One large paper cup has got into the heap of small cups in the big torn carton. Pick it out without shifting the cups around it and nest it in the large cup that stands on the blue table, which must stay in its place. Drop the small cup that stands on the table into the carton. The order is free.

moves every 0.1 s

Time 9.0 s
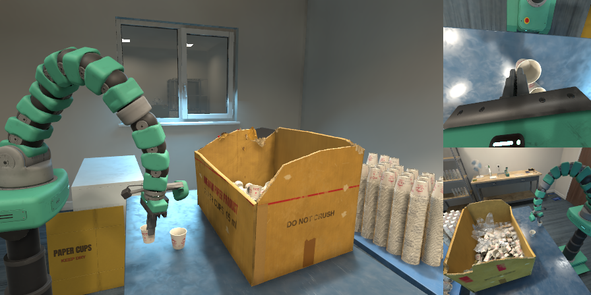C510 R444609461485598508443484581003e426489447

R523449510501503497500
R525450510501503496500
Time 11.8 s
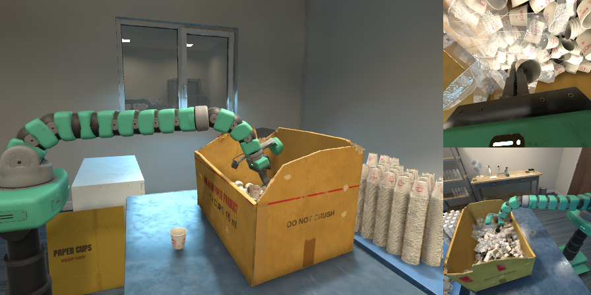C510 R548587514542591508469506595003e461521506

R502510502
R499502501500500499522
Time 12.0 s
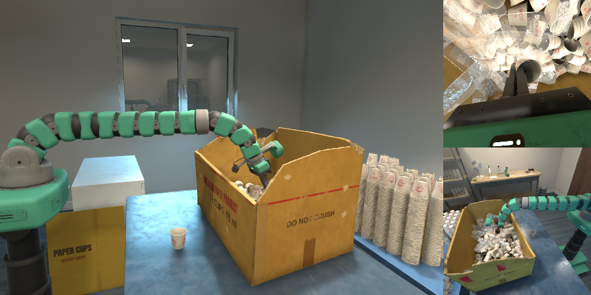C510 R549590514543590508470506595003e461523506

R499499500
hold
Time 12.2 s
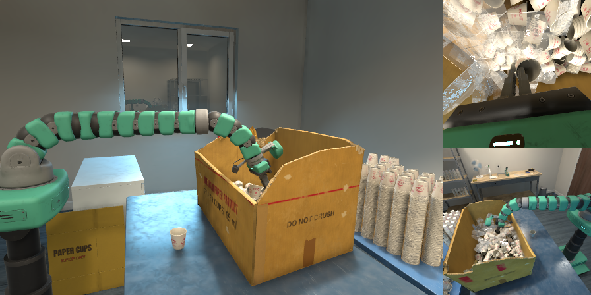C510 R549590514543590508470506595008e460522506

hold
hold
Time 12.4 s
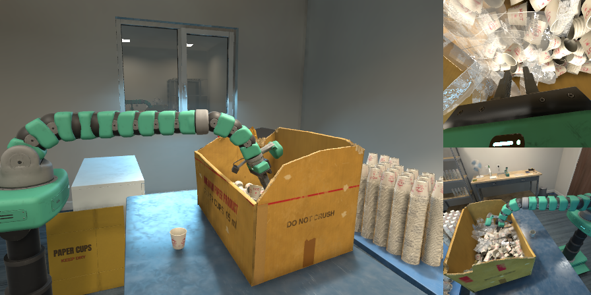C510 R549590514543590508470506595025e460523506

hold
hold
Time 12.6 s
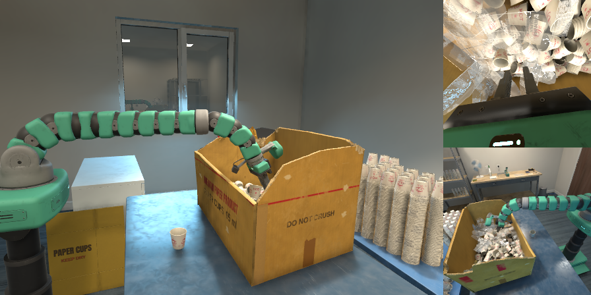C510 R549590514543590508470506595025e460523506

hold
hold
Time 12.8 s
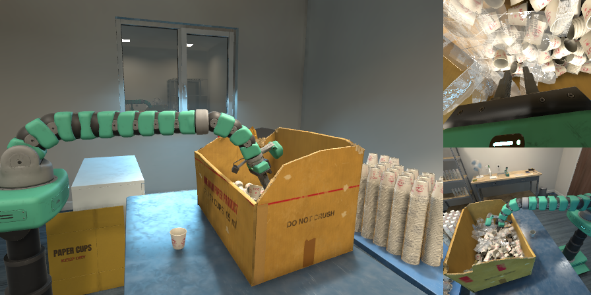C510 R549590514543590508470506595025e460523506

R497495510
R494491522
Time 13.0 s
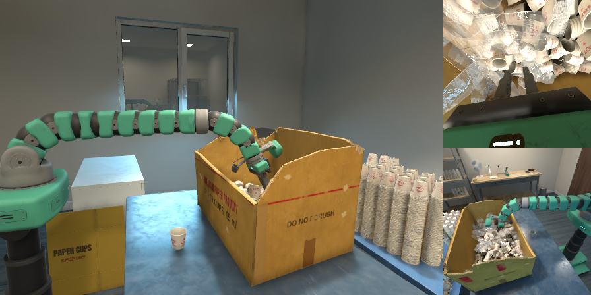C510 R548590516543590508470506595025e460522507

R491490535500502500500
R489492543500504499497
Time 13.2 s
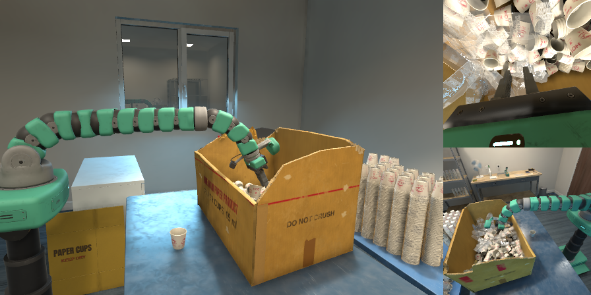C510 R546588526544590507472506596025e459520512

R488495550499506498500e486500543
R488497550499508497497e484506546
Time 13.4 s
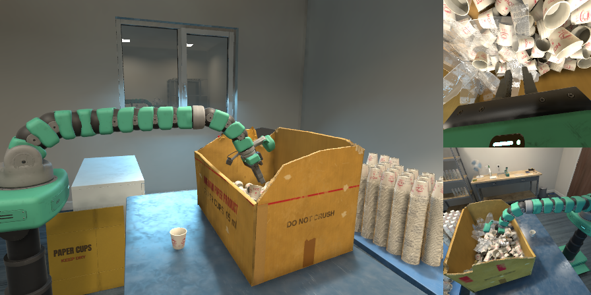C510 R544587537545589505477506597021e455519521

R490500549500508495500e482511545
R491501545500507495500e484513540
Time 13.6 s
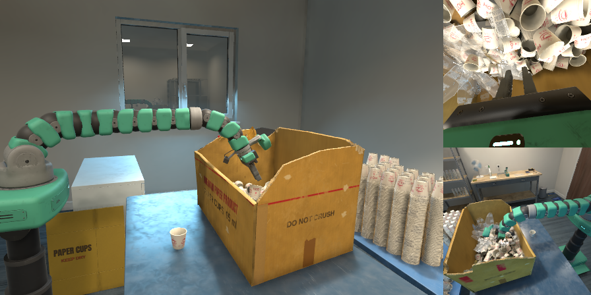C510 R541587548549587503483507598021e452521531

R493501537500505495500e486514533
R495501530500503496500
